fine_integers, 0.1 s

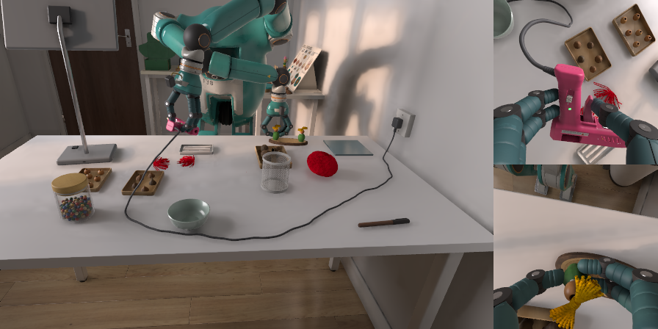R 249 247 25, 1 -1 -100, -37 93 -1, 17, tips 0 -20 130, 12 10 130, -12 17 130. L 601 -47 176, 13 -23 -96, -49 -86 14, 36, tips 0 27 146, 12 -27 147, -12 -27 147. Base. Camera 1417 193 452, -90 -5 -43, -7 100 3
24917,24729,2487,-5842,30759,-145,1670,0,-1996,12952,1152,1035,13049,-1152,1733,13034,60110,-4692,17633,28409,-7351,2702,3625,0,2652,14602,1151,-2690,14689,-1152,-2678,14720,0,0,0

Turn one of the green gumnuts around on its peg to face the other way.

24997,24883,2496,-5832,30763,-138,182,0,-1587,12748,1152,901,12943,-1151,1136,12737,60094,-4691,17667,28402,-7349,2683,2124,0,1694,14323,1151,-2059,14572,-1152,-1970,14558,7,12,4
